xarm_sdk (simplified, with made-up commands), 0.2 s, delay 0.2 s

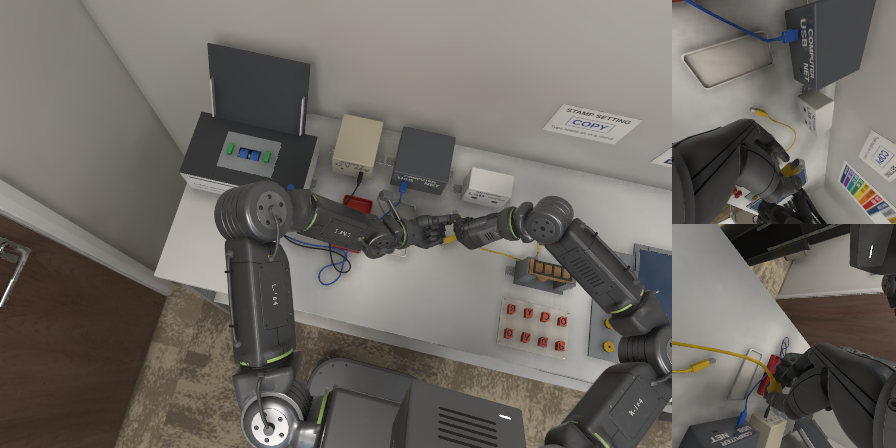R 513 -53 183, 53 42 -74, -78 58 -23, 3, tips 17 28 104, 13 50 105, 5 38 53, -8 36 47, -18 35 43. L 522 -34 175, 42 -89 16, -14 11 98, 13, tips 14 -21 104, 13 -56 106, 6 -37 55, -9 -35 49, -19 -34 45. Base. Camera 140 138 1159, 30 7 -95, 24 -97 1
right.set_servo_cartesian([512.5, -52.5, 182.9, -162.6, 39.3, -115.6])
right.set_gripper_position(34)
right.move_thumb(17.5, 28.1, 104.0)
right.move_index(13.1, 50.0, 105.1)
right.move_middle(5.4, 37.7, 52.9)
right.move_ring(-8.1, 36.0, 47.2)
right.move_little(-18.4, 35.1, 42.6)
left.set_servo_cartesian([521.7, -34.3, 175.3, 80.9, -4.7, 26.2])
left.set_gripper_position(133)
left.move_thumb(13.6, -21.1, 104.2)
left.move_index(12.6, -55.6, 105.5)
left.move_middle(5.6, -36.9, 55.0)
left.move_ring(-8.7, -35.0, 49.1)
left.move_little(-18.6, -34.4, 44.6)
base.move(0.0, 0.0, 0.0)

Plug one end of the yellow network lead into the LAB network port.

right.set_servo_cartesian([512.5, -52.5, 183.1, -162.6, 39.3, -115.6])
right.set_gripper_position(0)
right.move_thumb(16.7, 41.1, 99.5)
right.move_index(14.9, 37.0, 100.1)
right.move_middle(5.3, 37.2, 53.6)
right.move_ring(-8.2, 36.2, 47.2)
right.move_little(-18.2, 35.1, 42.5)
left.set_servo_cartesian([521.6, -34.3, 175.3, 80.9, -4.7, 26.2])
left.set_gripper_position(140)
left.move_thumb(12.8, -21.1, 104.4)
left.move_index(12.5, -56.4, 105.5)
left.move_middle(5.6, -36.5, 59.8)
left.move_ring(-8.7, -34.1, 52.9)
left.move_little(-18.1, -33.5, 47.9)
